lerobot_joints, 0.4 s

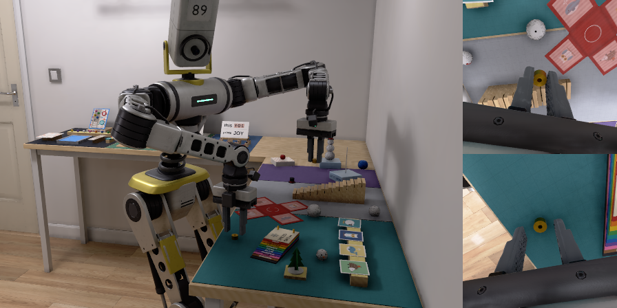R joints 89 43 -112 118 -101 70 -25, 360 -155 31, 0 0 -100, 98 20 0, 36. L joints 107 40 -105 105 102 -84 160, 429 155 179, 0 0 -100, -99 -13 0, 17. Torso joints 398. Base. Camera 1053 -1014 512, -62 75 -24, 77 63 0
{"right_j1.pos": 89.4, "right_j2.pos": 43.4, "right_j3.pos": -112.2, "right_j4.pos": 117.9, "right_j5.pos": -101.4, "right_j6.pos": 70.1, "right_j7.pos": -24.7, "right_grip.pos": 33, "left_j1.pos": 107.3, "left_j2.pos": 40.3, "left_j3.pos": -104.7, "left_j4.pos": 105.4, "left_j5.pos": 101.7, "left_j6.pos": -83.7, "left_j7.pos": 160.0, "left_grip.pos": 15, "t1.pos": 398.4, "forward.pos": 0.0, "left.pos": 0.0, "turn_left.pos": 0.0}

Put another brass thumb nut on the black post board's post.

{"right_j1.pos": 87.4, "right_j2.pos": 42.7, "right_j3.pos": -113.1, "right_j4.pos": 116.5, "right_j5.pos": -103.4, "right_j6.pos": 68.7, "right_j7.pos": -24.6, "right_grip.pos": 8, "left_j1.pos": 107.3, "left_j2.pos": 40.3, "left_j3.pos": -104.7, "left_j4.pos": 105.4, "left_j5.pos": 101.7, "left_j6.pos": -83.7, "left_j7.pos": 159.9, "left_grip.pos": 7, "t1.pos": 398.4, "forward.pos": -0.2, "left.pos": 0.0, "turn_left.pos": 0.0}
